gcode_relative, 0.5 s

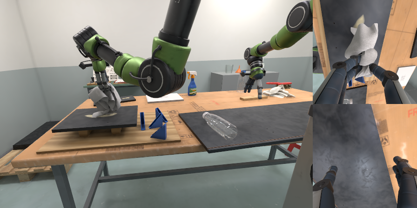R 658 -178 132, 0 0 -100, 100 0 0, 126, tips 0 -75 146, 12 74 147, -12 74 147. L 427 624 230, 24 1 -97, 95 20 24, 0, tips 0 6 146, 12 -6 147, -12 -6 147. Base. Camera -259 302 367, 94 11 -31, 10 -99 -3

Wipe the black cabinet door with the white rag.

T1 G91 G1 X0.1 Y-0.4 Z-0.1
T2 G91 G1 X19.1 Y-40.0 Z-82.2 A1.9 B0.2 C-0.3 S0.0
